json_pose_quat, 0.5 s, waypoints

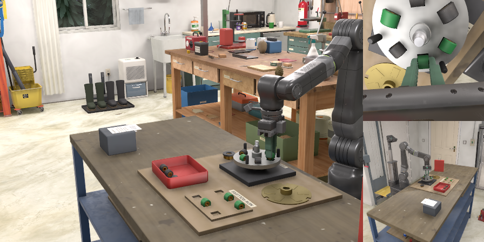R 437 64 1173, 0 0 -100, -82 -58 0, 19. Base. Camera 1196 1336 1705, -32 -91 -27, -94 34 -3
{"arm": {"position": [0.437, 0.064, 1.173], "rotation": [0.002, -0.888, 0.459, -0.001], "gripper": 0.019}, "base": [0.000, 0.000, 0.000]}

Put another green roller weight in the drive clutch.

{"arm": {"position": [0.437, 0.064, 1.167], "rotation": [0.002, -0.888, 0.459, -0.002], "gripper": 0.000}}
